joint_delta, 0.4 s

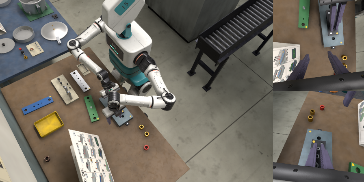R joints 82 -6 -95 96 -110 45 16, 309 283 65, -1 68 -73, 100 1 0, 13. L joints 124 72 -108 107 -76 101 -55, 400 380 182, 0 0 -100, -100 -1 0, 67. Torso joints 355. Base. Camera 693 858 1453, -35 -38 -86, -80 59 7

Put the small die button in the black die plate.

R500500499501498500502512 B500500500
